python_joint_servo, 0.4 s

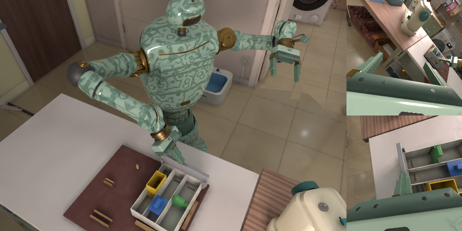R joints -34 128 40 110 -89 41 4, 578 -236 120, 49 33 -81, 57 -82 0, 0. L joints 50 72 0 131 113 -87 -113, 482 290 264, 73 -44 -53, -29 -89 35, 110. Torso joints 245. Base. Camera 1062 -475 921, -63 28 -72, 42 91 -2
right.servo_j([-0.585, 2.241, 0.703, 1.927, -1.549, 0.721, 0.070])
right.gripper.move(0.000)
left.servo_j([0.881, 1.264, -0.006, 2.279, 1.973, -1.518, -1.971])
left.gripper.move(0.110)
torso.move(0.245)
base.move(0.000, 0.000, 0.000)

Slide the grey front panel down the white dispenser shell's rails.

right.servo_j([-0.640, 2.259, 0.686, 1.919, -1.581, 0.662, 0.115])
left.servo_j([0.899, 1.258, -0.026, 2.272, 1.970, -1.522, -1.970])
